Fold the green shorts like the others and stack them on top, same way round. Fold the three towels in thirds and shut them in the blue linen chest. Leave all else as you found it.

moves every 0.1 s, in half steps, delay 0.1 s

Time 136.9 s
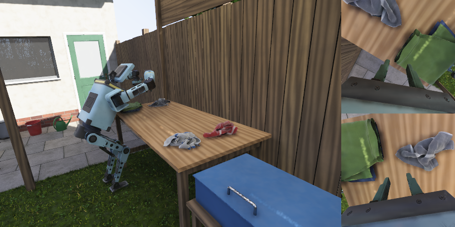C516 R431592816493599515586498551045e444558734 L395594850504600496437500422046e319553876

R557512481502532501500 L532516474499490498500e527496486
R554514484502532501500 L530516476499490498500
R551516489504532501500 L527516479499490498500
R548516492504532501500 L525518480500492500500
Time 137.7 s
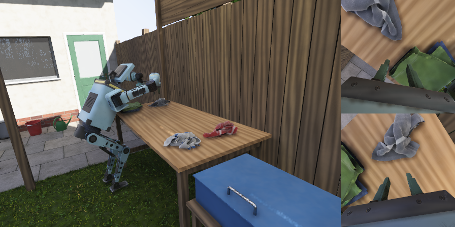C516 R453599811500597523600499504045e449562723 L407602840507600496449500414046e331554871

R538520509505532503500 L519518488499490498500
R535520512504532501500 L517518489498490499500
R532524517508530498500 L517522489498488501500
R532526522509528495500 L516522489500486500500
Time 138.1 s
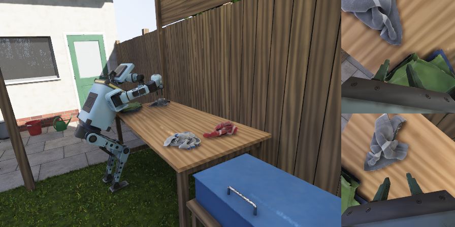C516 R462604813505597526598500479045e449564723 L411606837508600496456500410046e335556869

R530528522509526495500 L514522490502486499500
R526532525511526495500 L512522492500486500500e514498490
R526536530511526495500 L513524494500484500500e510502493
R524538532511526495500 L512524492500484500500e511508495
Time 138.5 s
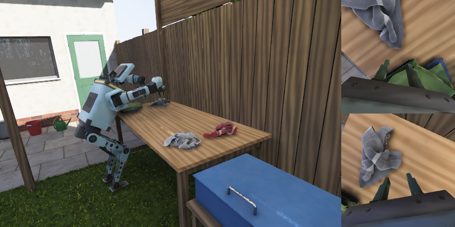C516 R467609818513594530592499462045e449567725 L414611835508600497465500406046e339557867

R522542533509526495500 L510526493500484500500e511508495
R519544536509526495500 L511526495500484500500
R518544540511526495500 L510526497500486500500
R515544542511524495500e491514534 L506526498500486500500
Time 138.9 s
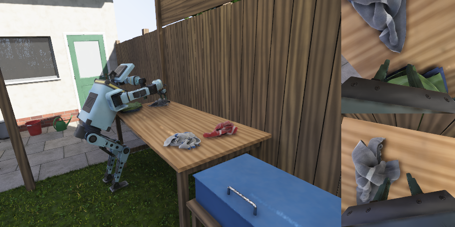C516 R473620827524591534581500442045e449571730 L417617834508600498479500402046e341558866

R509526524505514496500 L504516499
R502508508501504498500
hold
hold
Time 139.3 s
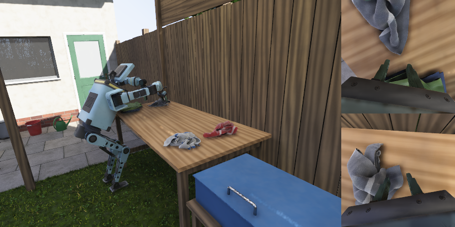C516 R474625831530589534576500435045e448573735 L418620834508600499483500401046e342560866

R508512512 L514516498
R514524525 L528534496
R514528525 L530542497
R510526520 L522538498499498498500
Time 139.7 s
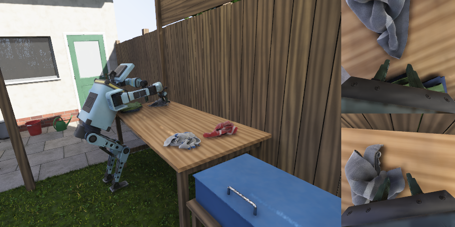C516 R476628835529589534576500435045e447575738 L421625833508600499483500401046e345562864

R506524513 L511534497
R504522507 L504532499
R506522505 L502532501
R503522503 L502530499e506510498
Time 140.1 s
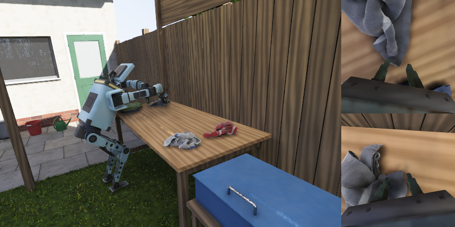C516 R477633837529589535576500435045e446579742 L424631833509600499484500401046e348567863

R501520502 L500528500e502506499
R501518502 L500524500
R501510502 L500514500
hold
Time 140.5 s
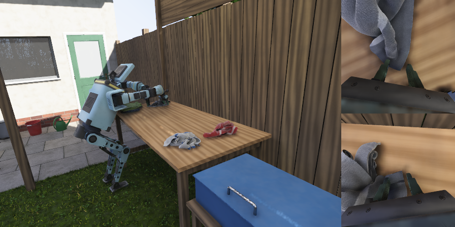C516 R478638838530589535576500435045e445582743 L424638833509600499484500401046e349569863

hold
L500500500
hold
R500502500 L500502500
R501504502 L500504500
R503506503 L500506500
R503506503 L502508499
